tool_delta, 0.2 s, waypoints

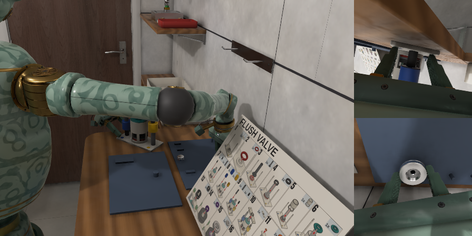R 178 547 903, 11 99 6, -48 0 88, 47. L -203 571 1144, 72 51 -47, 55 0 83, 55. Base. Camera 594, 1 40 91, 100 -3 0

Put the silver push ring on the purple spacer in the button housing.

R514532478500501500496 L511499506501504500501 B500500500
